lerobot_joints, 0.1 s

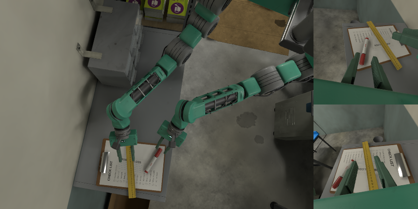R joints 16 4 53 47 63 -78 151, 693 -280 1205, 71 43 -56, 52 -86 0, 45. L joints -42 7 64 32 131 76 17, 589 -164 1201, 73 -9 -68, -12 -99 0, 32. Torso joints 515. Base. Camera 578 -197 2102, -18 -8 -98, -44 90 1
{"right_j1.pos": 15.8, "right_j2.pos": 4.1, "right_j3.pos": 53.1, "right_j4.pos": 47.5, "right_j5.pos": 63.5, "right_j6.pos": -77.8, "right_j7.pos": 151.2, "right_grip.pos": 43, "left_j1.pos": -42.5, "left_j2.pos": 7.0, "left_j3.pos": 63.5, "left_j4.pos": 32.3, "left_j5.pos": 130.5, "left_j6.pos": 76.2, "left_j7.pos": 17.5, "left_grip.pos": 31, "t1.pos": 515.4, "forward.pos": 0.0, "left.pos": 0.0, "turn_left.pos": 0.0}

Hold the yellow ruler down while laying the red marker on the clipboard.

{"right_j1.pos": 16.8, "right_j2.pos": 2.2, "right_j3.pos": 54.5, "right_j4.pos": 50.0, "right_j5.pos": 64.7, "right_j6.pos": -80.7, "right_j7.pos": 152.9, "right_grip.pos": 43, "left_j1.pos": -42.5, "left_j2.pos": 7.0, "left_j3.pos": 63.6, "left_j4.pos": 32.4, "left_j5.pos": 130.5, "left_j6.pos": 76.2, "left_j7.pos": 17.4, "left_grip.pos": 31, "t1.pos": 515.3, "forward.pos": 0.0, "left.pos": 0.1, "turn_left.pos": 0.0}
